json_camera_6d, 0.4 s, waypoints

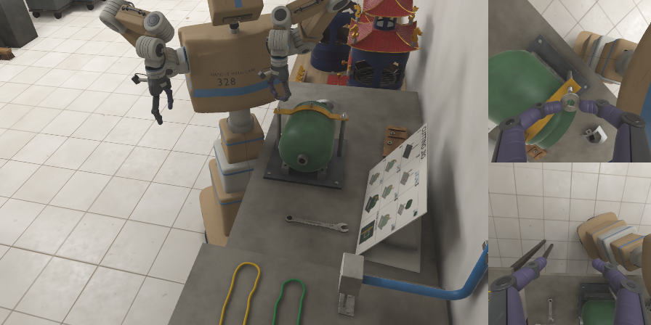R -267 -168 1335, 5 73 68, 25 -67 70, 69, tips 0 -44 146, 0 43 147. L 133 -245 1507, 5 75 66, -54 -53 65, 22, tips 0 21 130, 0 -18 130. Base. Camera 1066, -6 -75 -65
{"right": {"position": [-0.267, -0.168, 1.335], "rotation": [-0.968, -0.135, 0.212, 0.247, -0.667, 0.703], "gripper": 0.069, "thumb": [0.000, -0.044, 0.146], "index": [0.000, 0.043, 0.147]}, "left": {"position": [0.133, -0.245, 1.507], "rotation": [-0.841, 0.389, -0.377, -0.539, -0.532, 0.653], "gripper": 0.022, "thumb": [0.000, 0.021, 0.130], "index": [0.000, -0.018, 0.130]}, "base": [0.000, 0.000, 0.000]}

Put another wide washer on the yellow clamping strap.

{"right": {"position": [-0.267, -0.168, 1.335], "rotation": [-0.968, -0.135, 0.212, 0.247, -0.667, 0.703], "gripper": 0.070, "thumb": [0.000, -0.044, 0.146], "index": [0.000, 0.043, 0.147]}, "left": {"position": [0.136, -0.227, 1.523], "rotation": [-0.840, 0.389, -0.377, -0.539, -0.532, 0.653], "gripper": 0.007, "thumb": [0.000, 0.017, 0.128], "index": [0.000, -0.013, 0.129]}, "base": [0.000, 0.000, 0.000]}
